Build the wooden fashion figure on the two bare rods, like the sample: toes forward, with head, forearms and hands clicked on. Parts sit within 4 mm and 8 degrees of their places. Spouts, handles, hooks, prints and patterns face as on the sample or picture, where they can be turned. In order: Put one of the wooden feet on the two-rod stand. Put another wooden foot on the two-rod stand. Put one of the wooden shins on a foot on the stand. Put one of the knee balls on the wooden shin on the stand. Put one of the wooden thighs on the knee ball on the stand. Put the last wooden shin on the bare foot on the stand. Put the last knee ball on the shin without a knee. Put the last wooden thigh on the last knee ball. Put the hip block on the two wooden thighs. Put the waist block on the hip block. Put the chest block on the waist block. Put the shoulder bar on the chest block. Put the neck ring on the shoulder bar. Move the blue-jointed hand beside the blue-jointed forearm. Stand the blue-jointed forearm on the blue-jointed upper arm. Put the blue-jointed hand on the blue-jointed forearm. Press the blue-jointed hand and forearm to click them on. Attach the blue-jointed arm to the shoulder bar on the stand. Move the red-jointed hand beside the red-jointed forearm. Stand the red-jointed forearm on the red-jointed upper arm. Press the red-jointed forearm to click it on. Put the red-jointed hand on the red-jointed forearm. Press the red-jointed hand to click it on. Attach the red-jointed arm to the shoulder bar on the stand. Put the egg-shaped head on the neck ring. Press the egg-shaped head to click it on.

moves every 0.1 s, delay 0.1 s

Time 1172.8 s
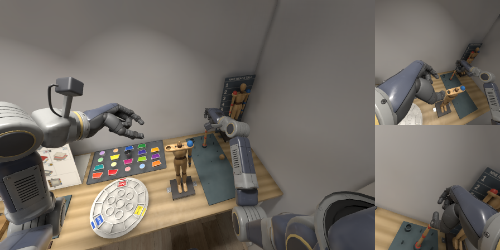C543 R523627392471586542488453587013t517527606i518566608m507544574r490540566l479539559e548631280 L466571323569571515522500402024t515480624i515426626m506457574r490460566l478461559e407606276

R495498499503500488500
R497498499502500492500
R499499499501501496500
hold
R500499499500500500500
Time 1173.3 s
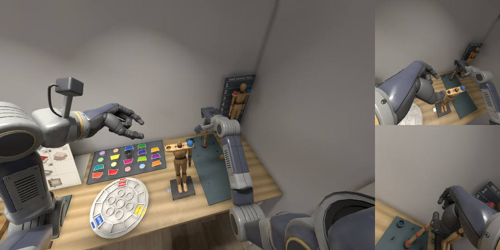C543 R521626393488588546479453586013t517527606i518566608m507544574r490540566l479539559e547631280 L466571323569571515522500402024t515480624i515426626m506457574r490460566l478461559e407606276

hold
hold
Rt501497504i499504505
Rt500487514i497516515
Rt501473517i497530516
Rt500467512i499533509
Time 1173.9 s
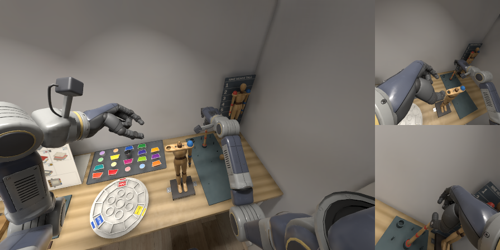C543 R521626393489588546479453586019t518524612i516572615m507544574r490540566l479539559e547631280 L466571323569571515522500402024t515480624i515426626m506457574r490460566l478461559e407606276

Rt498473504
hold
Rt497494499
Ri500501500
Rt499508501i500496501
R500499502t500513501i500488501
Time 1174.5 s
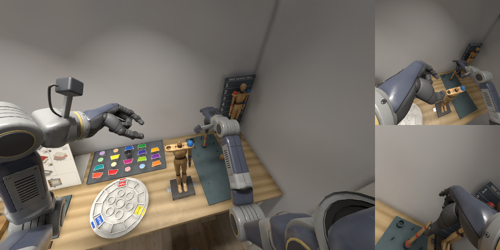C543 R521626393488588546479453586072t515488623i515605624m507544574r490540566l479539559e547631280 L466571323569571515522500402024t515480624i515426626m506457574r490460566l478461559e407606276

R499499505t500515501i500488501
R498499507i500491500
R498499507i500490500
R498499507i500489500
R498499507t500501498i500490500
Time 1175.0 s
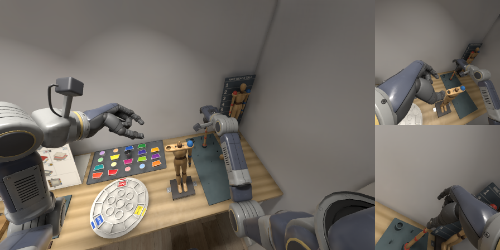C543 R520626396488588546479453586047t515505626i515589626m507544574r490540566l479539559e546630283 L466571323569571515522500402024t515480624i515426626m506457574r490460566l478461559e407606276

R499498507t500509500i500490500
R499499507t500511500i500488500
R498500507t500511500i500488500
R498501507t500509500i500493500
R499502507t500510500i500496500
